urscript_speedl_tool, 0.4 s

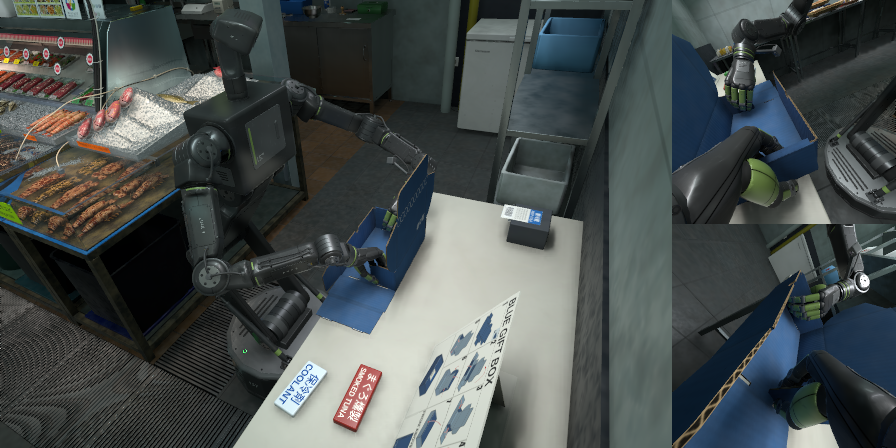R 56 851 857, 42 89 -17, 53 -9 84, 0, tips 13 37 123, 20 50 125, 5 51 124, -12 50 122, -28 50 109. L 116 840 1104, -30 94 14, 45 1 89, 21, tips 16 -28 125, 21 -64 124, 4 -65 124, -13 -64 121, -28 -65 109. Base. Camera 870, -4 60 80, 100 7 0

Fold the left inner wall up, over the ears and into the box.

speedl(in_tool([0.000, -0.001, 0.000, 0.00, 0.00, 0.00]), a=5) # right
rq_move(255) # right
set_thumb([0.000, 0.000, 0.000]) # right
set_index([0.000, 0.000, 0.000]) # right
set_middle([0.000, 0.000, 0.000]) # right
set_ring([0.000, 0.000, 0.000]) # right
set_little([0.000, 0.000, 0.000]) # right
speedl(in_tool([-0.083, -0.018, -0.026, -0.17, -0.44, -0.02]), a=5) # left
rq_move(204) # left
set_thumb([-0.001, -0.026, 0.000]) # left
set_index([0.000, 0.003, 0.003]) # left
set_middle([0.000, 0.007, 0.003]) # left
set_ring([0.000, -0.007, 0.000]) # left
set_little([0.002, 0.014, 0.000]) # left
set_base([0.000, 0.000, 0.000])
